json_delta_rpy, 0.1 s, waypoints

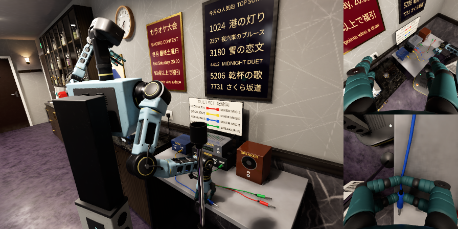R 150 -396 -6, 0 0 -100, 96 -29 0, 0, tips 19 -5 110, 19 7 109, -19 11 108, -19 -11 108. L 467 267 696, 33 -68 -66, -90 -43 0, 112, tips 19 66 131, 19 -66 131, -19 -66 131, -19 66 131. Base. Camera -527 -589 651, 86 43 -28, 42 -90 -8

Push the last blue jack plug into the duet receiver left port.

{"right": {"position": {"x": -0.4, "y": 0.1, "z": 0.3}, "rotation": {"roll": -0.4, "pitch": -0.3, "yaw": 0.5}, "thumb": {"thumb_x": 0.0, "thumb_y": 15.0, "thumb_z": -15.4}, "index": {"index_x": 0.0, "index_y": -22.1, "index_z": -23.9}, "middle": {"middle_x": 0.0, "middle_y": -19.4, "middle_z": -18.9}, "ring": {"ring_x": 0.0, "ring_y": 20.4, "ring_z": -20.2}}, "left": {"position": {"x": 0.2, "y": 0.4, "z": -0.1}, "rotation": {"roll": 0.1, "pitch": 0.0, "yaw": 0.0}}, "base": {"forward": 0.7, "left": 0.1, "turn_left": 0.0}}
